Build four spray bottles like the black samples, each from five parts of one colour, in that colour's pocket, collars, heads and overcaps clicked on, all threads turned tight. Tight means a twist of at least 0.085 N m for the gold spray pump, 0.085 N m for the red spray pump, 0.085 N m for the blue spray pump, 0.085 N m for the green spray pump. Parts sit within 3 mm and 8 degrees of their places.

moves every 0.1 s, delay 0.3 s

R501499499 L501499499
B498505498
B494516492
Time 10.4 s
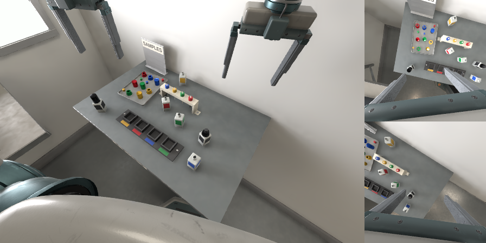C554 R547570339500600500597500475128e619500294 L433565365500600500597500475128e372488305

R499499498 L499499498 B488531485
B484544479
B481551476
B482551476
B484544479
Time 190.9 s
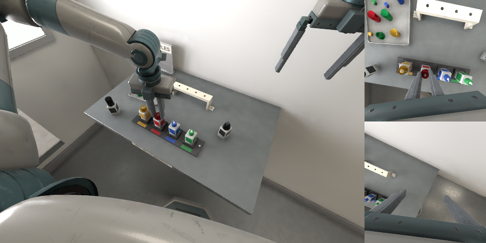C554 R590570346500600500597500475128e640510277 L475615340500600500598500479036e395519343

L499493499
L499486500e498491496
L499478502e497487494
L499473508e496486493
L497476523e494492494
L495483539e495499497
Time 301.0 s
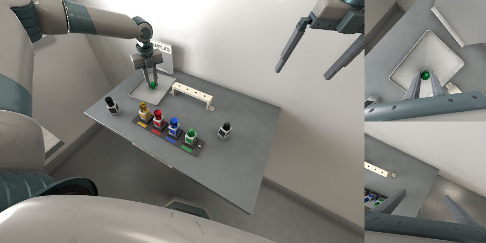C554 R590570345500600500597500475128e640510277 L460628400500600500591500542027e399531348

L528470451500503500500e503476495
L532474444499503500500e507476496
L534478441499503500500
L534481440499503500500
L534482440499503500500
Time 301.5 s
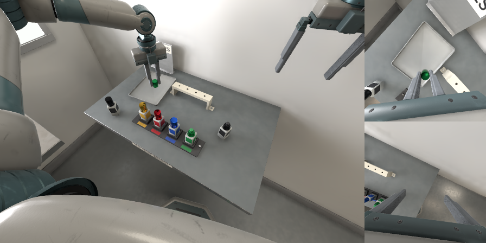C554 R590570345500600500597500475128e640510277 L467616388500600501592499540027e398523345

L534481440499504500500
L535481440499504500500e524480502
L535482440499504500500e527478502
L535482440e531477502
L534482439499503500500e534478502
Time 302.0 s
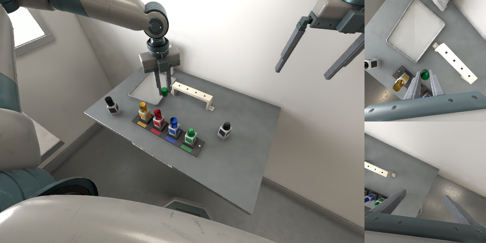C554 R590570346500600500597500475128e640510277 L481608364500600501593500536027e402515344

L534482439499503500500e537478501
L534483439499504499500e541479500
L533488442
L531494445499502499500
L526502455499502500500
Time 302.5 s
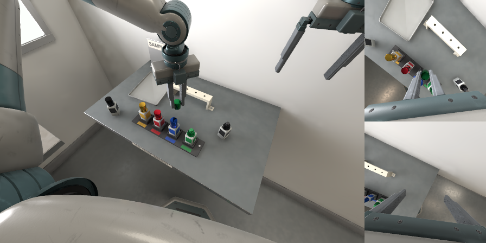C554 R590570346500600500597500475128e640510277 L495601340499600501595500532027e414505345

L518510468
L510514481
L504514491
L500509497
L499505498
